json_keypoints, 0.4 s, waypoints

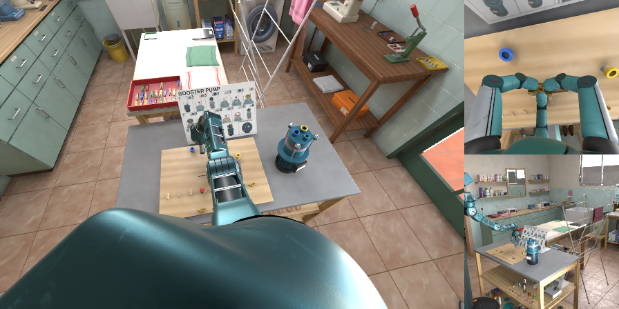R 438 451 103, 0 0 -100, 9 -100 0, 12, tips 0 -15 136, 10 6 135, -13 8 136. Base. Head 34 57. Camera 87 40 847, 45 31 -84, 56 -83 0
{"arm": {"points": [437.3, 451.5, 223.1, 436.1, 467.2, 103.1, 438.9, 435.6, 103.1], "thumb": [0.0, -15.0, 136.0], "index": [10.4, 6.0, 135.3], "middle": [-13.5, 7.8, 136.5]}, "base": [0.0, 0.0, 0.000], "head": [0.600, 0.999]}

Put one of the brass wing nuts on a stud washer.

{"arm": {"points": [437.7, 451.6, 268.7, 436.9, 461.4, 148.7, 438.7, 441.5, 148.7], "thumb": [0.0, -11.8, 134.2], "index": [8.4, 5.0, 134.3], "middle": [-7.4, 4.8, 132.5]}}
